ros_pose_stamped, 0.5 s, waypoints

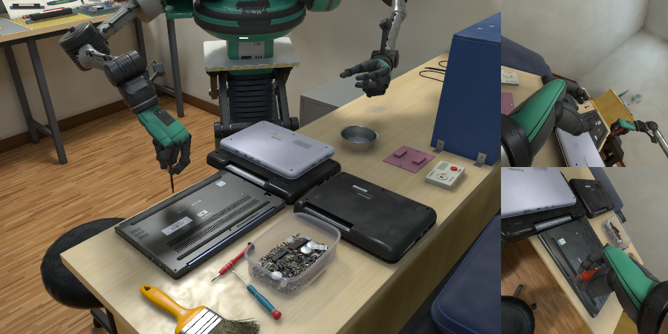R 528 -230 94, -3 -17 -98, 44 88 -17, 10, tips 15 32 124, 24 58 125, 6 56 125, -10 43 56, -22 42 51. L 363 211 207, 37 -93 -2, -93 -36 -3, 42, tips 15 -18 124, 23 -75 126, 6 -75 125, -10 -40 66, -21 -39 60. Base. Camera 1373 -137 584, -85 8 -51, 11 99 -2
right_pose: {position: {x: 0.5281, y: -0.2303, z: 0.0942}, orientation: {x: 0.228, y: 0.970, z: -0.087, w: 0.003}}
right_gripper: {position: 0.0095}
right_thumb: {thumb_x: 0.0152, thumb_y: 0.0324, thumb_z: 0.1240}
right_index: {index_x: 0.0237, index_y: 0.0581, index_z: 0.1254}
right_middle: {middle_x: 0.0056, middle_y: 0.0557, middle_z: 0.1247}
right_ring: {ring_x: -0.0098, ring_y: 0.0435, ring_z: 0.0558}
right_little: {little_x: -0.0216, little_y: 0.0423, little_z: 0.0505}
left_pose: {position: {x: 0.3630, y: 0.2110, z: 0.2069}, orientation: {x: 0.584, y: -0.412, z: 0.584, w: 0.385}}
left_gripper: {position: 0.0418}
left_thumb: {thumb_x: 0.0145, thumb_y: -0.0181, thumb_z: 0.1245}
left_index: {index_x: 0.0232, index_y: -0.0748, index_z: 0.1256}
left_middle: {middle_x: 0.0059, middle_y: -0.0749, middle_z: 0.1254}
left_ring: {ring_x: -0.0102, ring_y: -0.0404, ring_z: 0.0661}
left_little: {little_x: -0.0214, little_y: -0.0388, little_z: 0.0596}
base: {forward: 0.0000, left: 0.0000, turn_left: 0.000}

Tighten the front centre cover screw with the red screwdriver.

right_pose: {position: {x: 0.5268, y: -0.2284, z: 0.0946}, orientation: {x: -0.296, y: 0.951, z: -0.073, w: 0.049}}
right_gripper: {position: 0.0006}
right_thumb: {thumb_x: 0.0168, thumb_y: 0.0485, thumb_z: 0.1188}
right_index: {index_x: 0.0210, index_y: 0.0483, index_z: 0.1212}
right_middle: {middle_x: 0.0057, middle_y: 0.0519, middle_z: 0.1230}
right_ring: {ring_x: -0.0099, ring_y: 0.0436, ring_z: 0.0557}
right_little: {little_x: -0.0212, little_y: 0.0424, little_z: 0.0505}
left_pose: {position: {x: 0.3632, y: 0.2113, z: 0.2067}, orientation: {x: 0.584, y: -0.412, z: 0.584, w: 0.385}}
left_gripper: {position: 0.0420}
left_thumb: {thumb_x: 0.0146, thumb_y: -0.0182, thumb_z: 0.1245}
left_index: {index_x: 0.0232, index_y: -0.0749, index_z: 0.1255}
left_middle: {middle_x: 0.0059, middle_y: -0.0750, middle_z: 0.1254}
left_ring: {ring_x: -0.0102, ring_y: -0.0405, ring_z: 0.0656}
left_little: {little_x: -0.0211, little_y: -0.0388, little_z: 0.0596}
